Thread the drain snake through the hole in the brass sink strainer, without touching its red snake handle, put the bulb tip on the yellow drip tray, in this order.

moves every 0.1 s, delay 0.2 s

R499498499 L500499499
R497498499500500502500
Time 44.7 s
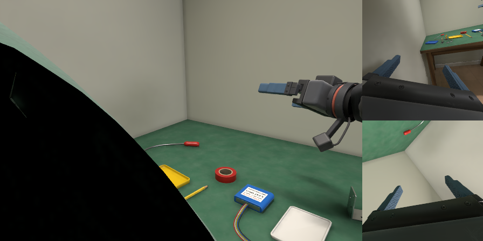C517 R556530388454507589417460460110e524554231 L331567339557507582572543446110e227523199

R494498500500501506495
R487498501501503514500
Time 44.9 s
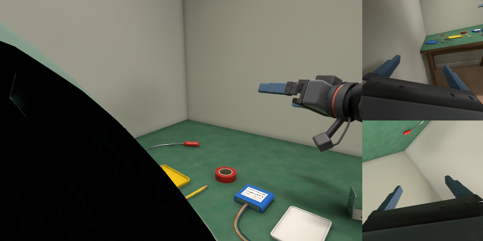C517 R556530388454507589417460460110e524554231 L331567339557507582572543446110e227523199

R478498502501505522494 L499499499
R470497503501506532500
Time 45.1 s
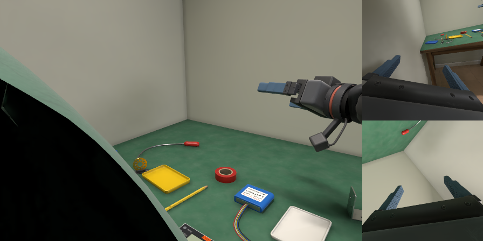C517 R555529388455505589419455461105e523554231 L331567339557507582572543446110e228523199

R464497503500507540495
R461498504498506546500
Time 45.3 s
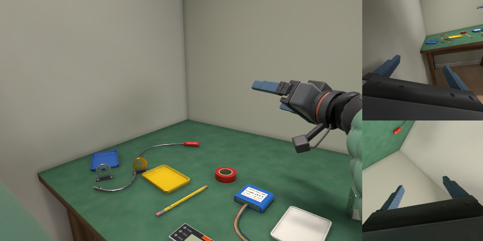C517 R550529389458496591427442464099e517558231 L331567339557507582572543446110e227523199

R461499504497505549495
R464499503496503549500
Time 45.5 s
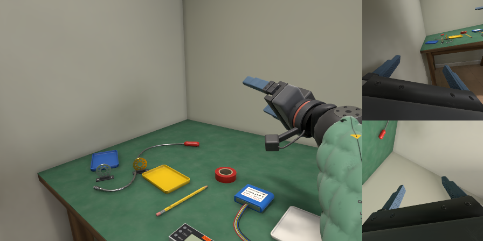C517 R542529390466485593446422467094e509562230 L331567339557507582572543446110e227523199

R466501503495501550495
R467501503494499550500
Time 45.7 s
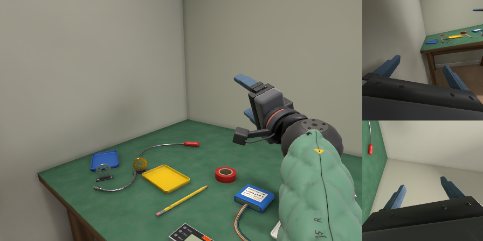C517 R534529391475477594475408471089e500566227 L331567339557507582572543446110e227523199

R468502503493498550496
R470503503493497549500
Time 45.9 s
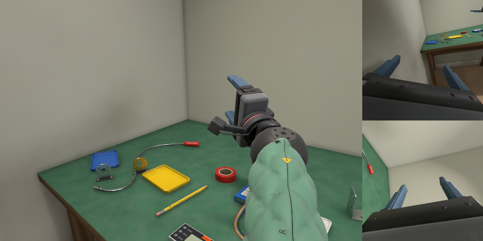C517 R527529392485473595510404474084e495566224 L331567338557507582572543446110e227523199

R470503503492496548496
R470503503492495548500
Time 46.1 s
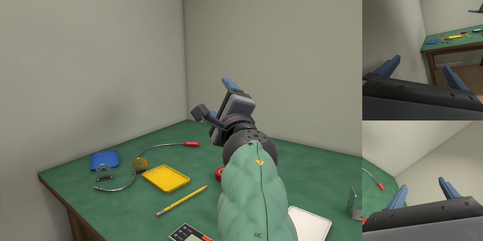C517 R520530393493474596543412479080e496564220 L331567338557507582572543446110e227523199

R469504503491494549496
R470504503491494548500
